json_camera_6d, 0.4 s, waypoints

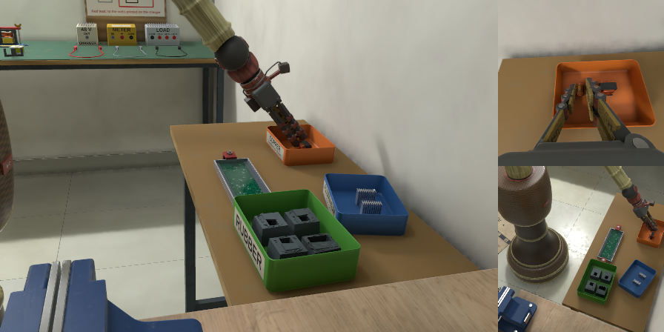R 121 -83 1249, 58 67 46, 25 39 -88, 21. Camera 451, 4 -92 -40
{"arm": {"position": [0.121, -0.083, 1.249], "rotation": [0.771, -0.634, -0.061, 0.252, 0.392, -0.885], "gripper": 0.021}}

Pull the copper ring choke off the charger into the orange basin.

{"arm": {"position": [0.117, -0.108, 1.237], "rotation": [0.771, -0.634, -0.060, 0.253, 0.392, -0.885], "gripper": 0.021}}
